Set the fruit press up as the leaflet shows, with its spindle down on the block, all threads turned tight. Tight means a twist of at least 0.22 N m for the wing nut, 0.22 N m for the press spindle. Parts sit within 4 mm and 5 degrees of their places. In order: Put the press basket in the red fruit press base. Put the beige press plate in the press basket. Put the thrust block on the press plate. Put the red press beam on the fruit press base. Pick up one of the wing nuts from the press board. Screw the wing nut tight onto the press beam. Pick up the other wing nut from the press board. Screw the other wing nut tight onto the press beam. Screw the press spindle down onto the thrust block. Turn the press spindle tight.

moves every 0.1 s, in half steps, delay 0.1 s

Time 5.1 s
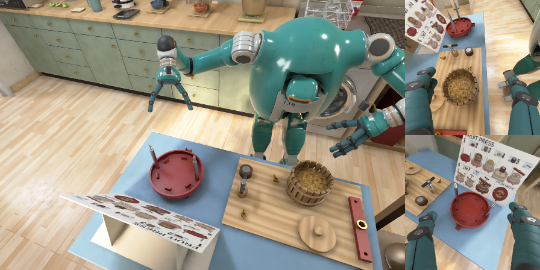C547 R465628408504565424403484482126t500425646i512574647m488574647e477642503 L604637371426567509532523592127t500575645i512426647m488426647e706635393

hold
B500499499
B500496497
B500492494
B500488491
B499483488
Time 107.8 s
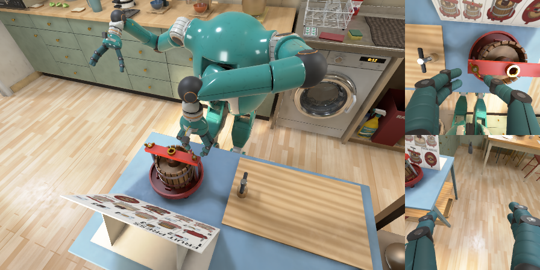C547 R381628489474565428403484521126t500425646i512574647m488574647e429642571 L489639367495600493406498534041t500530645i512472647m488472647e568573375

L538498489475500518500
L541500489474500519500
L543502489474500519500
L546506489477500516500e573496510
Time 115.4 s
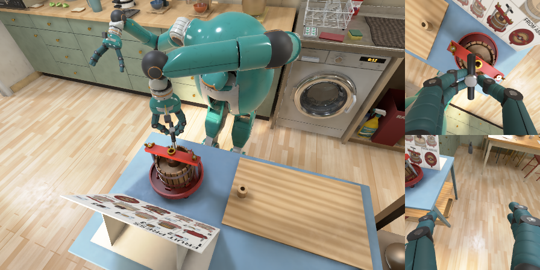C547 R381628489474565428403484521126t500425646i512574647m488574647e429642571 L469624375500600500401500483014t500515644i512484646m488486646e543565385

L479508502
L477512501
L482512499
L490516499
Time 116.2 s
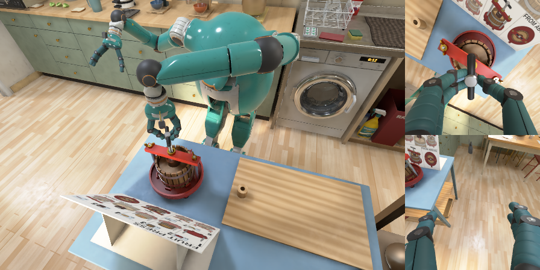C547 R381628489474565428403484521126t500425646i512574647m488574647e429642571 L464631375500600500401500483014t500515644i512484646m488486646e538569385

hold
L499500501
hold
L500500500501504501500
L499500501501528501500
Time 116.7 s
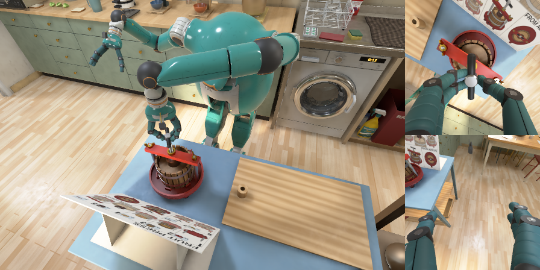C547 R381628489474565428403484521126t500425646i512574647m488574647e429642571 L464631375500600500401500483013t500515644i512484646m488486646e538569385

L500500503500556500500
L500500503500582500500
L500500503501600501500e503510494
L500500503501608501500
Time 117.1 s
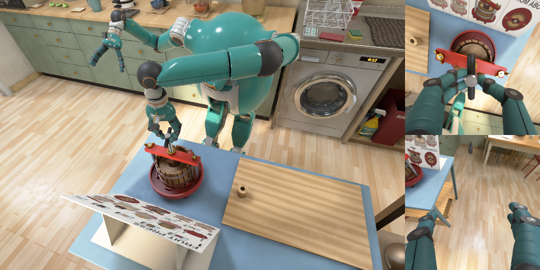C547 R381628489474565428403484521126t500425646i512574647m488574647e429642571 L464631375501600500405501531013t500515644i512484646m488486646e538572384

L500500503501606501500
L500500503501590501500
L500502503501568501500t500482492i500517493m500515494
L500502503501538501500t500494498i500506498m500505498
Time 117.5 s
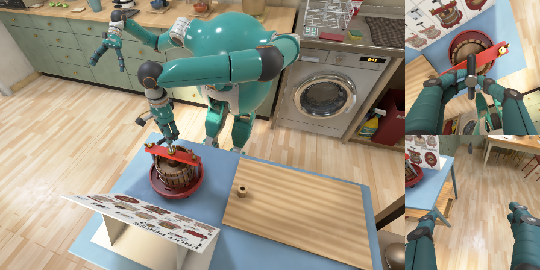C547 R381628489474565428403484521126t500425646i512574647m488574647e429642571 L464631375500600500448500586013t500515644i512484646m488486646e538574383

Lt500501500i500499500m500499500
L497502503t500502500i500498500m500498500
Lt500503500i500498500m500497500
hold
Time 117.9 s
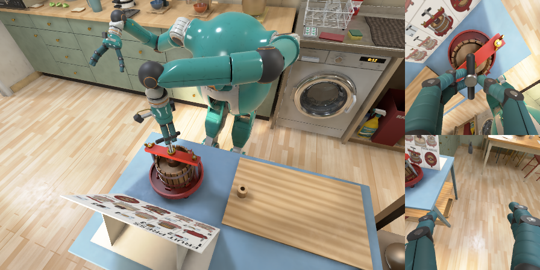C547 R381628489474565428403484521126t500425646i512574647m488574647e429642571 L464631376500600500458500591019t500517645i512481647m488483646e539574383

hold
L500500500
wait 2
L530498506500494500500t500505500i500495499m500495500
L558496505500488500500
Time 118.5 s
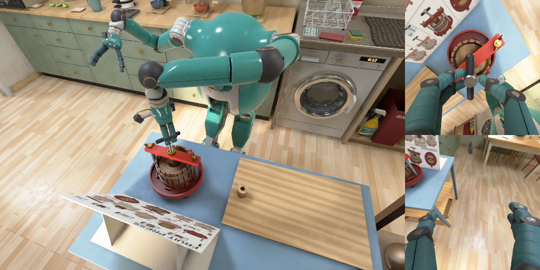C547 R381628489474565428403484521126t500425646i512574647m488574647e429642571 L464632376500600500457500591022t500519645i512480647m488481646e539574383

L569498479500486500500t500511500i500489499m500489500e569484479
L561502450500486500500t500505500i500496500m500495500
L531502425500484500500t500510500i500491500m500489500
L499504417500484500500t500506500i500496501m500495501
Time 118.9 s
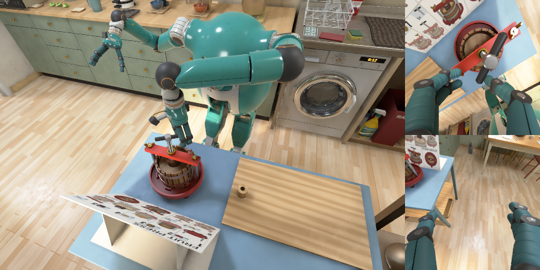C547 R381628489474565428403484521126t500425646i512574647m488574647e429642571 L477631372499600500449500586042t500530645i512471646m488473646e551572379

L466502430499486499500t500514500i500488501m500488501
L445502457499486499500t500507499i500495500m500495500
L435502497499484499500t500514499i500489500m500489500
L440502529497484500500t500512499
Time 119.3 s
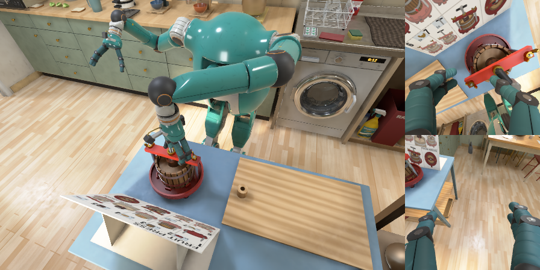C547 R381628489474565428403484521126t500425646i512574647m488574647e429642571 L470632357500600501438500579063t500542645i512462647m488463647e539577382

L461502559499486501500m500493500
L488502577500486500500t500507500
L525500576500486500500t500504500
L553500563500486500500t500501500
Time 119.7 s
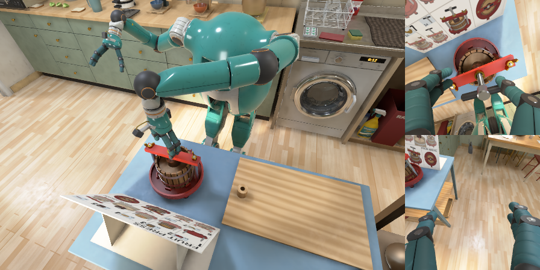C547 R381628489474565428403484521126t500425646i512574647m488574647e429642571 L464632370500600500430500571081t500553645i512455647m488455647e539574383

L573502533501486501500t500499500e578472477
L579502500501486501500t500497501e580480479
L570502466501484499500t500496501
L548504443501484499500t500494501
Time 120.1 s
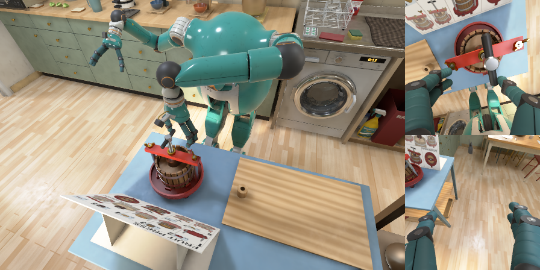C547 R381628489474565428403484521126t500425646i512574647m488574647e429642571 L477632376499600499423500564082t500554645i512455647m488455647e552570379

L513504430501486499500t500494500
L481502430501486499500t500493500
L450502451500486500500t500494500
L431504480497486500500t500496500
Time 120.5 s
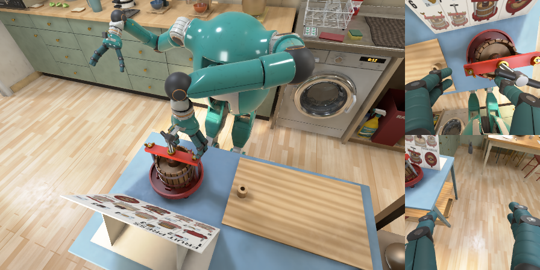C547 R381628489474565428403484521126t500425646i512574647m488574647e429642571 L480633361500600501416499554075t500546645i512455647m488455647e551574378

L428502518497484500500
L437500547500484500500t500501500
L464500571500486500500t500503500
L496502581499486501500t500504500
